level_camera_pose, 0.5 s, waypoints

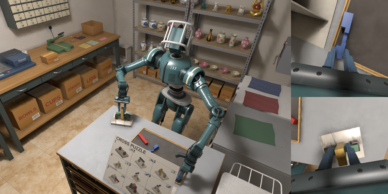R -155 1052 1249, -4 96 -26, -99 0 17, 34. L 245 1143 736, -38 91 -19, 40 34 85, 21. Base. Camera 1177, 2 59 81, 100 -3 0
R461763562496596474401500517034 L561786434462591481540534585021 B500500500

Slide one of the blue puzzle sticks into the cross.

R459756565500596472401503510034 L551773446469595492530518594000
